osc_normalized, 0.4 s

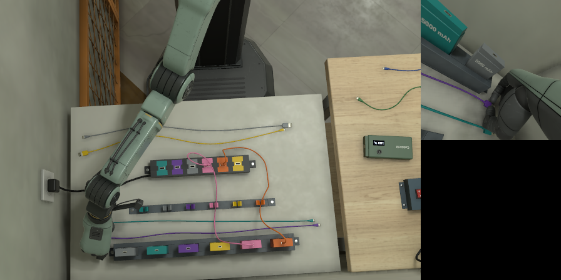R 681 -367 857, -4 -17 -98, 97 -24 0, 1, tips 22 41 128, 24 69 130, 8 52 83, -13 49 74. Base. Camera 684 -53 2269, -20 1 -98, 5 100 0

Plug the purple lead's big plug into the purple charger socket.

[-0.212, 0.042, 0.106, -0.002, -0.004, 0.138, 0.99, -0.005, 0.021, -0.005, 0.006, -0.011, -0.004, 0.000, 0.006, -0.016, 0.000, 0.000, -0.009, 0.000, 0.000, 0.000]
